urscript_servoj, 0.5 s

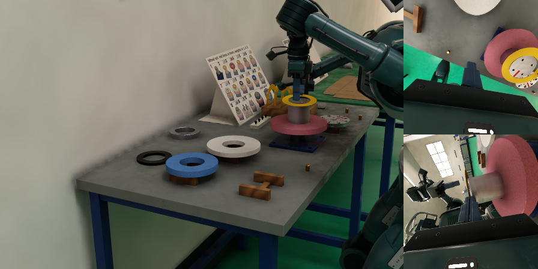R joints 60 83 -86 97 -7 75 -24, 360 -273 166, -4 99 -11, 1 -11 -99, 0. L joints 119 4 -105 101 -63 74 89, 350 -57 212, 1 0 -100, 0 -100 0, 0. Torso joints 420. Base. Camera 173 1563 620, 28 -91 -31, -96 -28 -3
servoj([1.0543, 1.4452, -1.5049, 1.6924, -0.1263, 1.3142, -0.4260]) # right
rq_move(254) # right
servoj([2.0840, 0.0769, -1.8284, 1.7553, -1.0928, 1.2966, 1.5468]) # left
rq_move(255) # left
set_torso([0.420])
set_base([0.000, 0.000, 0.0000])

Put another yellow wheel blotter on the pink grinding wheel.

servoj([1.0031, 1.4026, -1.5213, 1.6357, -0.0501, 1.3609, -0.5141]) # right
rq_move(255) # right
